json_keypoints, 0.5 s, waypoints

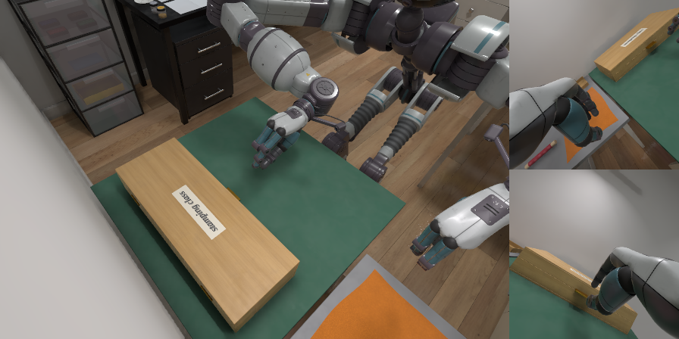R 784 1 105, 72 0 -69, 69 0 72, 10, tips 21 37 153, 23 79 155, 9 56 87. L 715 400 154, -1 0 -100, -98 21 1, 26, tips 21 -35 153, 30 -81 155, 6 -82 155. Base. Camera 1132 333 675, -43 -45 -78, -74 68 2
{"right": {"points": [697.5, 1.0, 187.8, 774.0, 0.8, 94.1, 794.8, 0.9, 115.9], "thumb": [21.4, 36.8, 153.3], "index": [23.4, 78.8, 155.5], "middle": [8.7, 55.8, 86.8]}, "left": {"points": [715.5, 400.4, 273.6, 692.0, 405.2, 153.8, 737.4, 395.5, 153.5], "thumb": [21.2, -34.6, 153.1], "index": [29.7, -81.1, 154.9], "middle": [5.8, -81.8, 154.7]}, "base": [0.0, 0.0, 0.000]}

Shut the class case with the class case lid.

{"right": {"points": [673.5, 1.8, 239.5, 731.4, 1.4, 133.4, 754.2, 1.5, 149.6], "thumb": [21.4, 38.5, 153.3], "index": [23.3, 78.1, 155.4], "middle": [8.4, 55.6, 91.0]}, "left": {"points": [715.8, 400.4, 273.6, 692.4, 405.4, 153.7, 737.8, 395.7, 153.4], "thumb": [21.3, -34.8, 153.3], "index": [29.9, -81.7, 154.9]}, "base": [0.1, 0.1, 0.000]}
